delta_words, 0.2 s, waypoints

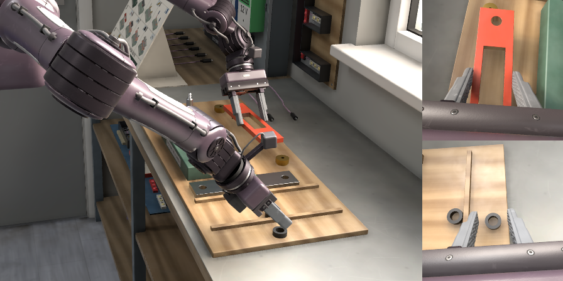R 147 642 1089, 64 73 23, 34 0 -94, 42. L 121 630 1533, 23 79 -57, -93 0 -37, 56. Base. Camera 698, 1 41 91, 100 -3 0

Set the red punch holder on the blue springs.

R left 1 tipaway 0 L left 52 up 66 near 39 tipaway 0 close 10 B499500500
